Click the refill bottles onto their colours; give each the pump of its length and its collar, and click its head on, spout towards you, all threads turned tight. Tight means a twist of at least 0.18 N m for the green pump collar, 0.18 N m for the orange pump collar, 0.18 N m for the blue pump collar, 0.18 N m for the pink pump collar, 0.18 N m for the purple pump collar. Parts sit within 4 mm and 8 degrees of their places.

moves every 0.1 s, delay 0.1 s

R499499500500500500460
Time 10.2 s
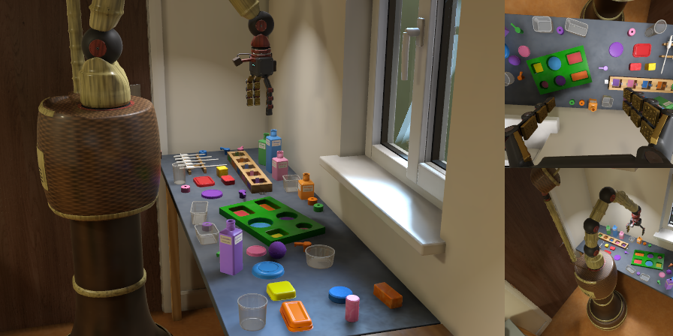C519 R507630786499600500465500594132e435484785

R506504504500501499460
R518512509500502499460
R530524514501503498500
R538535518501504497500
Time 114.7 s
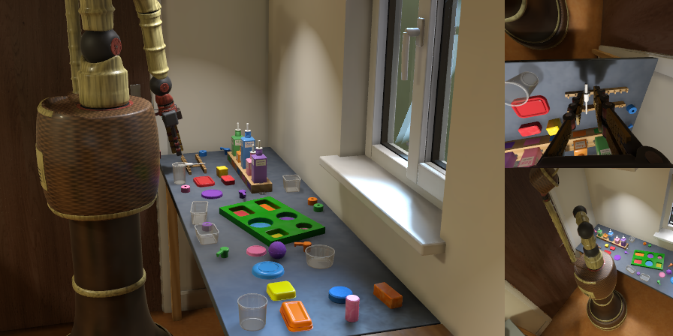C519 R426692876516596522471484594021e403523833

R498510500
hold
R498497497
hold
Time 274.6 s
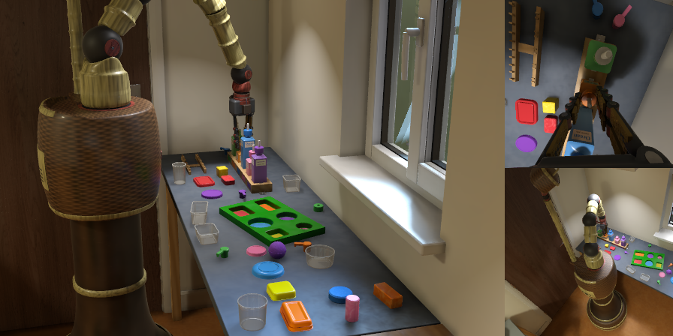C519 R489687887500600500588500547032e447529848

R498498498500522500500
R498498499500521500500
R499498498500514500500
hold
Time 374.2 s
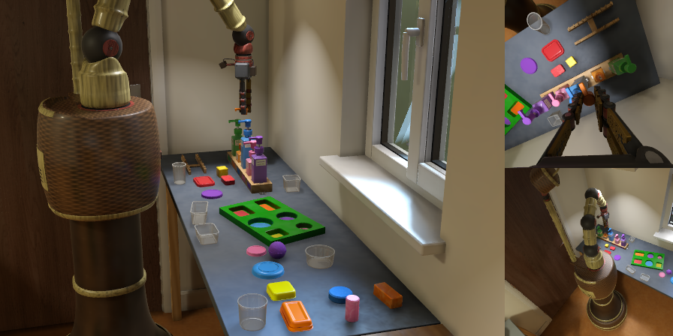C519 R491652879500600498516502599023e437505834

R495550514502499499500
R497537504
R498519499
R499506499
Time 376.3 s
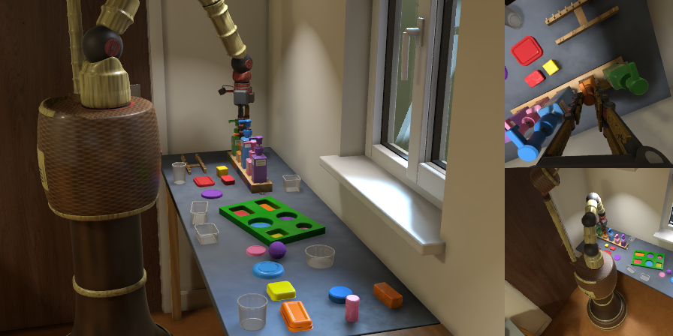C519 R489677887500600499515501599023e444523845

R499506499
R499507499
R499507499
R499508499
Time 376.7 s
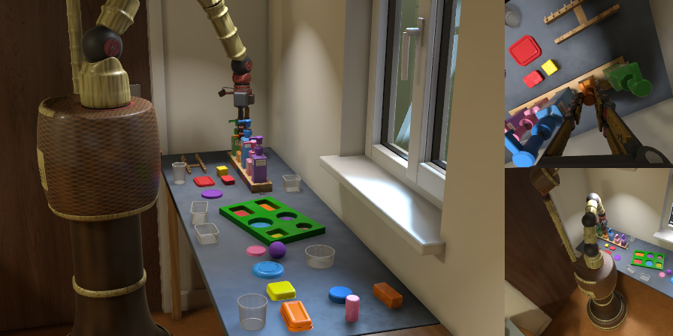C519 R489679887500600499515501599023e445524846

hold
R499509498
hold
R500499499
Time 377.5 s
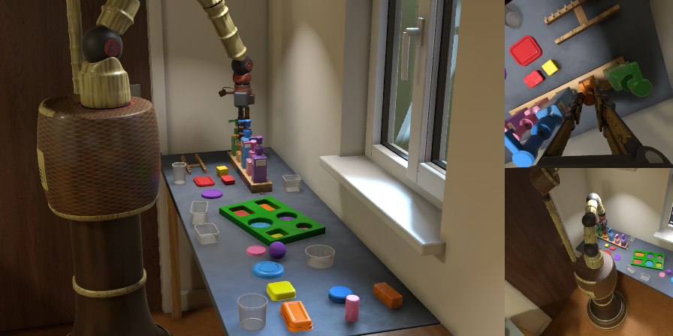C519 R489679887500600499515502599023e445524846

hold
R499498499500500500500
hold
hold
hold
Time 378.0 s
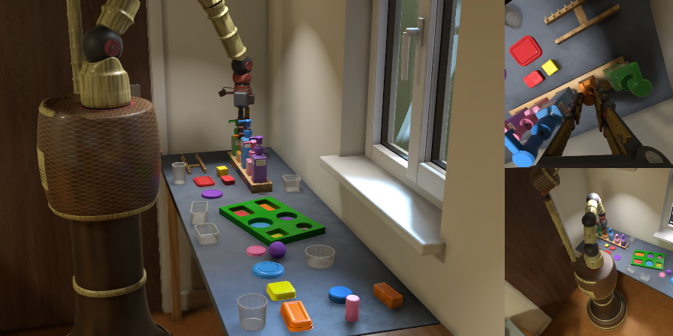C519 R489679887500600498515502599023e445524846

hold
R499498499500500500515
hold
hold
hold
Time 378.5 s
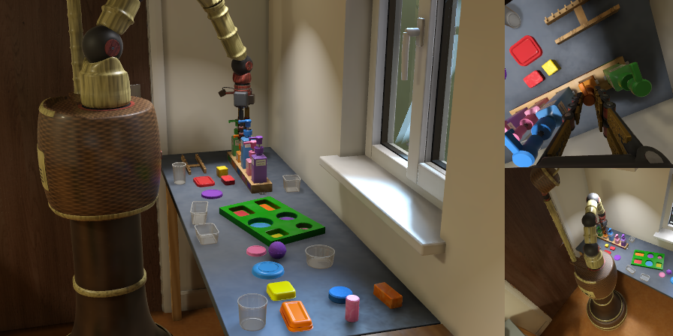C519 R489679887500600498515502599025e445524846

hold
R500498498
hold
hold
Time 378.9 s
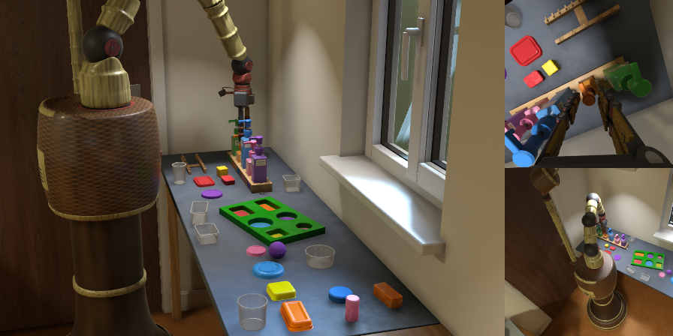C519 R489679887500600498515502599038e445524846

hold
hold
hold
R498498498501500499500
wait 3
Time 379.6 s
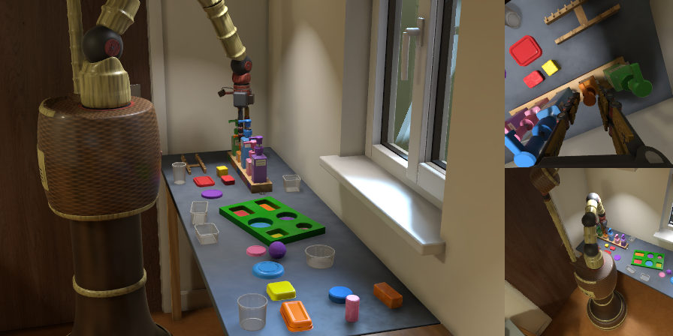C519 R489679887500600499515501599038e444524845

hold
R500484499500500500522
R498469499
R493453498
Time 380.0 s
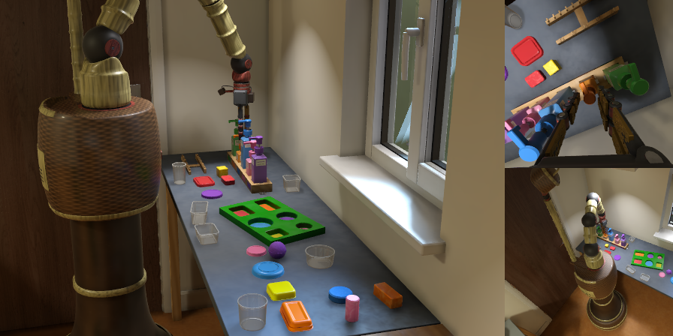C519 R489675887501600499515501599038e444522845

R485447494
R475445493
R465450490500500501500
R458456489
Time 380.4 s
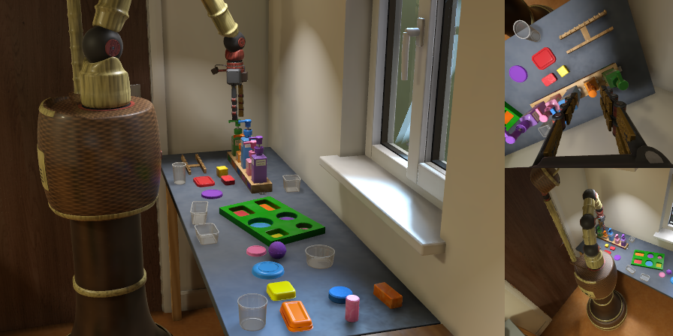C519 R481654885501600500515500599052e434506838

R456463488500500501500
R461474490
R471484492500500501500
R485493495
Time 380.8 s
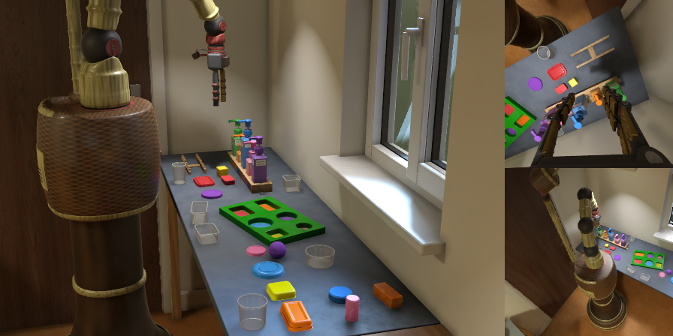C519 R465640880501600500515499599060e420492829

R495498497
hold
hold
hold
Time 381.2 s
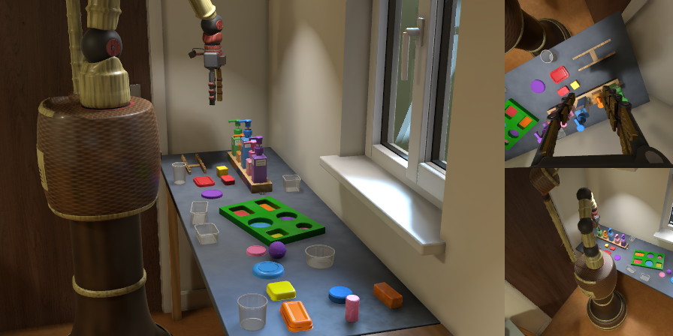C519 R463640880500600500515500599060e418491828

hold
hold
R499498499
hold
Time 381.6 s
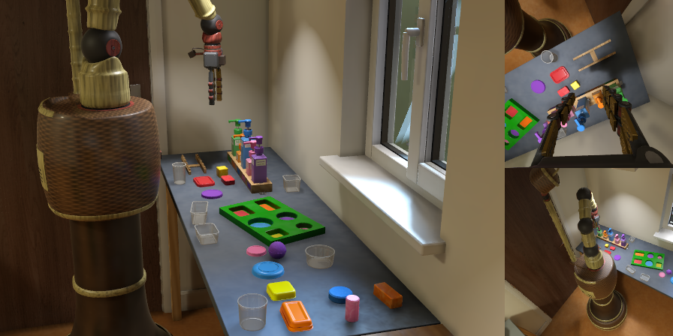C519 R462640880500600500515500599060e418491828

hold
hold
hold
hold
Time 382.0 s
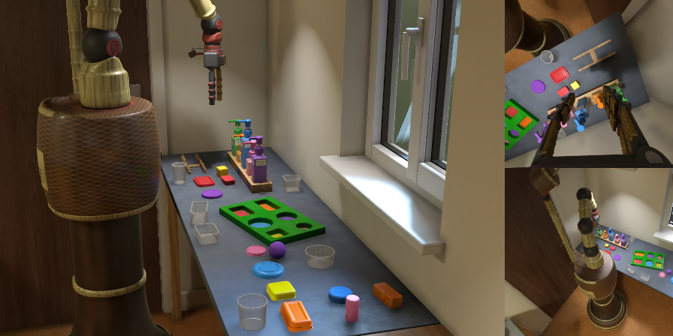C519 R462640880500600500515500599060e418491828

hold
hold
hold
hold
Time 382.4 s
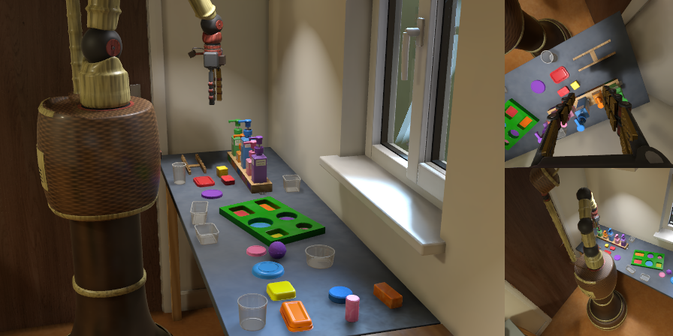C519 R462640880500600500515500599060e417491828

done
